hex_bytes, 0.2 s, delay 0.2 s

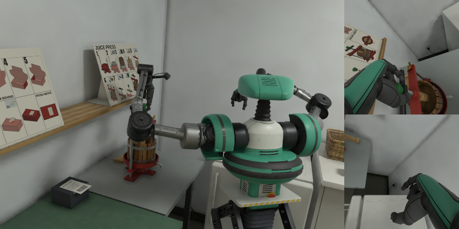R 409 405 1648, 1 100 0, -61 0 79, 41, tips 15 8 124, 15 85 125, 7 44 74, -10 40 66, -22 39 60. L -89 392 1487, 0 100 1, -4 1 -100, 21, tips 15 -19 125, 17 -67 124, 6 -44 74, -10 -40 66, -22 -39 59. Base. Camera 775, 2 28 96, 100 -7 0

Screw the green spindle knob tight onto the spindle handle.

80080080080080080093C80080080080080080080080080080080080080080080079E84B804800800800BE58008008007FB7F37FF8008008008008008008008008008047FE7FE
